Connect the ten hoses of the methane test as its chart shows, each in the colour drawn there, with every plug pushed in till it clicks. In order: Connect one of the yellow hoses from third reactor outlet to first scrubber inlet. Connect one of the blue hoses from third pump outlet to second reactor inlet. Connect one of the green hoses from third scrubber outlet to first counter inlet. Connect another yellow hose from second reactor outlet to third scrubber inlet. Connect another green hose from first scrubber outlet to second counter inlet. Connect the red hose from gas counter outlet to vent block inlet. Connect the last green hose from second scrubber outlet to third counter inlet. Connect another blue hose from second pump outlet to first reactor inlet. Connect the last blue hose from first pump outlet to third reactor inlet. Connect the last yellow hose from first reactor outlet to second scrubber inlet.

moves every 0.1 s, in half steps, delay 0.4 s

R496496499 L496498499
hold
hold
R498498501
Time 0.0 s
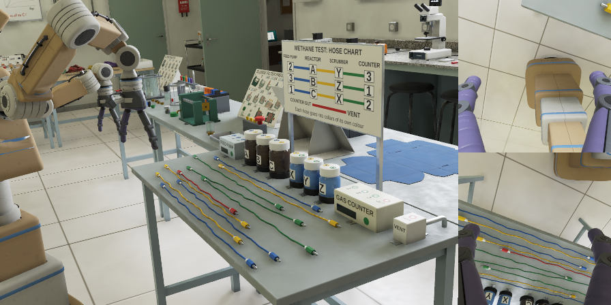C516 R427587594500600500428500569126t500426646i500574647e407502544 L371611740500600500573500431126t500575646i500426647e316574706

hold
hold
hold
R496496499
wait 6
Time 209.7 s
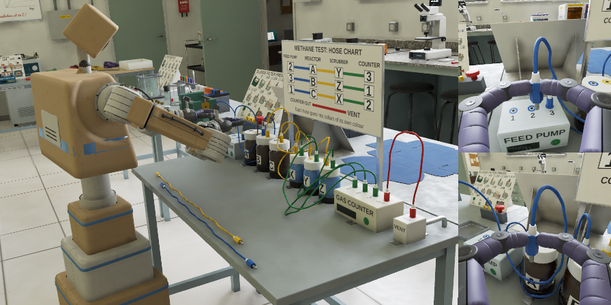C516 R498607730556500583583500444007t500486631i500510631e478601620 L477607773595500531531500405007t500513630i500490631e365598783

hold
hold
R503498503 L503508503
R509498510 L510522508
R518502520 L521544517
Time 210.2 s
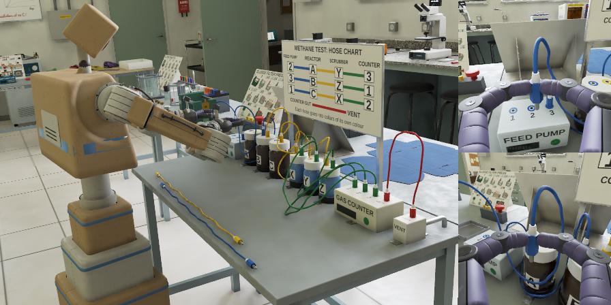C516 R498607730556500583583500444007t500486631i500510631e478601620 L477607773595500531531500405007t500513630i500490631e365598783

R524504529 L529560523
R530504533 L536562526e528518472
R531506537 L542554524
R529508540e495490536 L545536521e535520460
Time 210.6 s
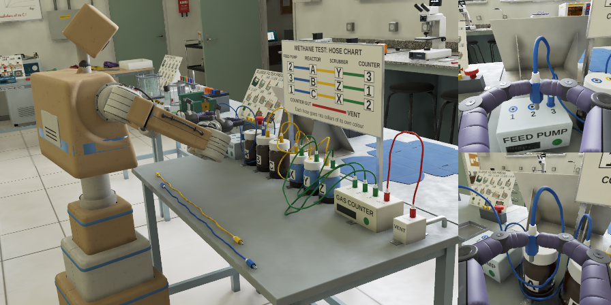C516 R500607732556500583583500444007t500486631i500510631e478601620 L479610774595499531531500405007t500513630i500490631e366599782

R527508540 L546520517e532520456
R525508541 L545512515e537516453
R524508537e481504538 L541510514e538510455
R517504526e483508529 L530506511e531504463
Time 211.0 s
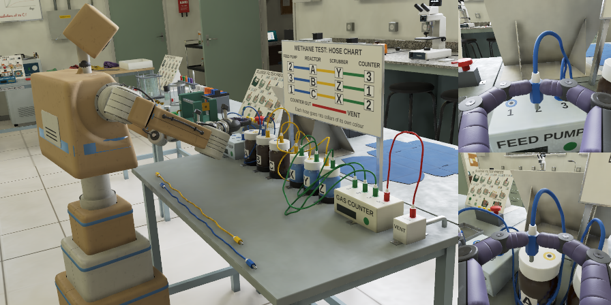C516 R507609740556500583583500444007t500486631i500510631e477600626 L488623780595499531531500405007t500513630i500490631e371603776

R509502516e486508518 L518502504e522502473
Rt500518486i500474481e490504511 L506498500
hold
L497496497
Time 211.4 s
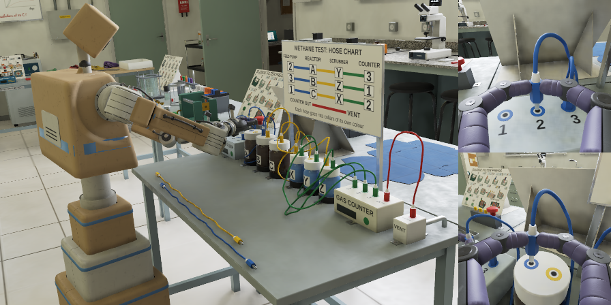C516 R513612749556500583583500444007t500486631i500510631e474600635 L498627784595499531531500405007t500513630i500490631e378607767

R499498498
hold
hold
hold
R498496499 L498494499
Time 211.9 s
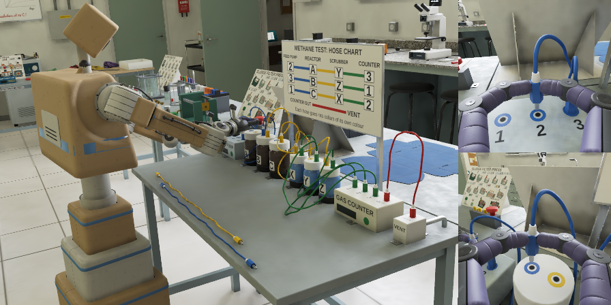C516 R513612751556500583583500444007t500486630i500510631e472601637 L500627784595500531531500405007t500513630i500490631e381607763

R498494501 L498492501
hold
R498496499 L498496499
hold
hold
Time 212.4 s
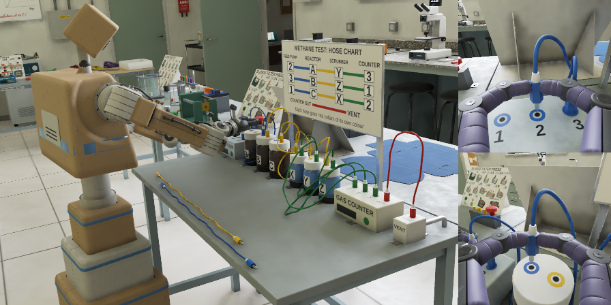C516 R514612751556500583583500444007t500486630i500510631e472601637 L500627784595500531531500405007t500513630i500490631e381607764

R497504497 L497502497
R497508495 L495506495
R497506497 L495506497
R499504496 L496504499
R498506499 L498504499
R498508499 L498506499
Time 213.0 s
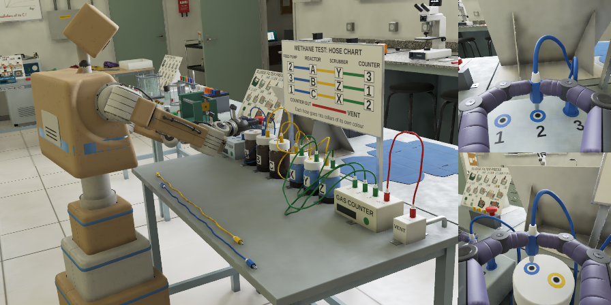C516 R514613751556500583583500444007t500486630i500510631e472601637 L500628784595500531531500405007t500513630i500490631e381607763

R498512499 L498510499
R497514497 L497512497
R497518497 L495516497
R499524498 L497522497499500502500
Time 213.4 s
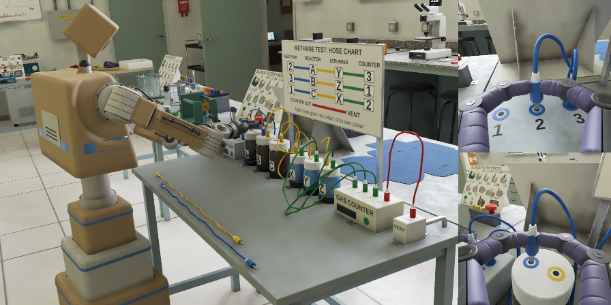C516 R514615750556500583583500444007t500486630i500510631e471602637 L500630784595500531531500405007t500513630i500490631e381608762

R499522498 L498522499
R497526497 L495526497
hold
R499518498t500518487i500473478 L498516499
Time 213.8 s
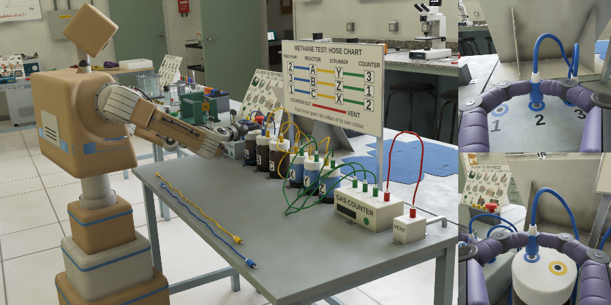C516 R513617750556499583583501444007t500486630i500510631e470603638 L500632784595499531531500405007t500513630i500490631e383609759

R498504499 L498502499
R498496499 L498494499
R497494497
R497494497
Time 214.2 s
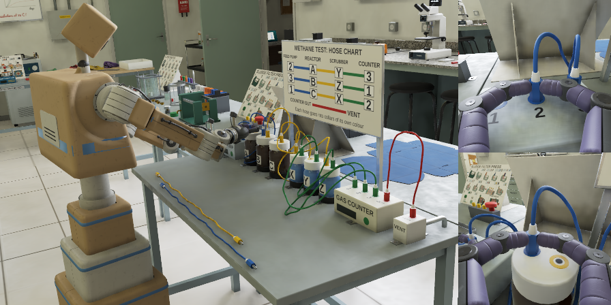C516 R513619750556499583583501444007t500486630i500510631e468604639 L500634784595499532532500405007t500513630i500490631e384609756

L495494497
hold
hold
hold
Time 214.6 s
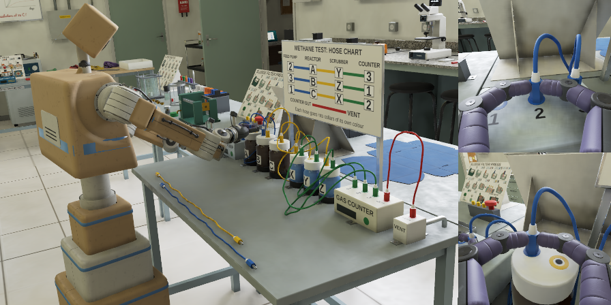C516 R514619750556500583583500444007t500486630i500510631e469604638 L500634784595500531531500405007t500513630i500490631e383609758

hold
hold
L495492497
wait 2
Rt500514491i500479485 Lt500486491i500521485
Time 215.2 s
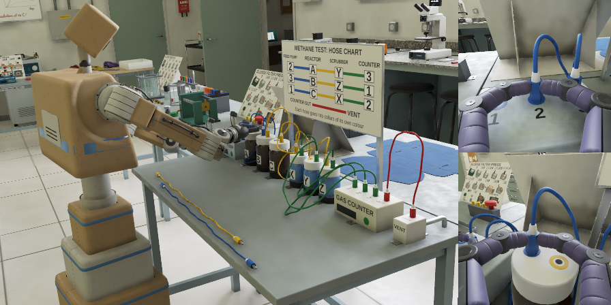C516 R514619750556500583583500444007t500486631i500510631e469604638 L500634784595500531531500405007t500513630i500490631e382609759

Rt500505497i500492496 Lt500495497i500508496
Rt500499500i500501500 Lt500501500i500499500
Rt500497500i500503500 Lt500503500i500497500
Rt500495500i500505500 Lt500505500i500495500
Rt500489499i500513499 Lt500511500i500488499
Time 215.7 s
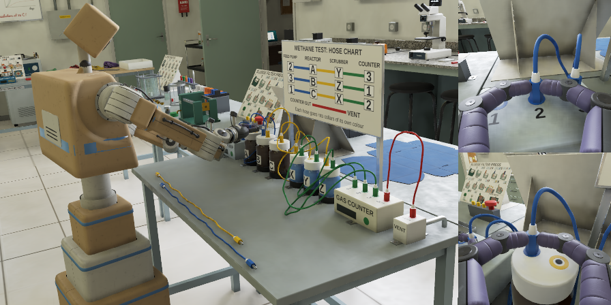C516 R514619750556500583583500444007t500486631i500510631e469604638 L500634784595500532532500405007t500513630i500490631e382610759

Rt500494499i500510499 Lt500506499i500491499
Rt500498499i500507499
Rt500502500i500502500 Lt500499500i500498500
hold
